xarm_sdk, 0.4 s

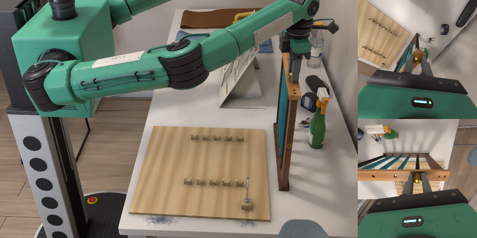R 740 -80 1129, 0 1 -100, 18 -98 -1, 22. L 739 173 1129, 1 -1 -100, 90 43 0, 22. Base. Camera 580 -1228 1757, -13 81 -57, 99 12 -5
right.set_servo_cartesian([740.3, -80.3, 1128.7, -179.5, -0.1, 10.2])
right.set_gripper_position(171)
left.set_servo_cartesian([739.3, 172.8, 1128.6, 179.8, 0.5, 115.3])
left.set_gripper_position(170)
base.move(0.0, 0.0, 0.0)

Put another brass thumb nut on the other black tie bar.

right.set_servo_cartesian([735.7, -81.0, 1127.1, -179.7, -0.2, 10.0])
right.set_gripper_position(91)
left.set_servo_cartesian([739.4, 173.1, 1125.4, 179.8, 0.4, 115.3])
left.set_gripper_position(95)
base.move(0.1, 0.0, 0.0)
